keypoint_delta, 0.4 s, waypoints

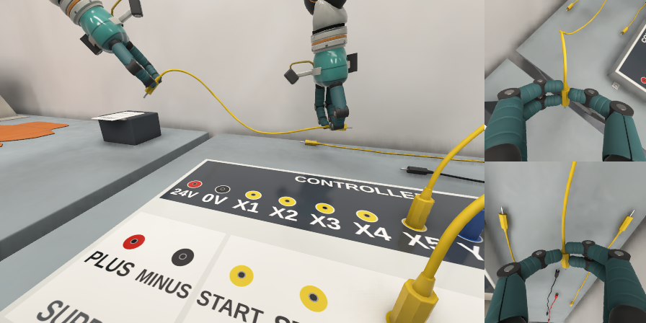R 186 103 417, 20 98 -2, 9 0 100, 5, tips 0 -13 130, 12 8 130, -12 12 131. L -179 23 452, 58 80 16, 27 0 -96, 6, tips 0 12 129, 12 -10 131, -12 -12 131. Base. Head 0 23. Camera 982, 0 39 92, 100 0 0

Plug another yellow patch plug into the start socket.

R441437492484502499490502487t500518486i500486491m500483489 L489505507496491551490491535t500482487i500515490m500516490
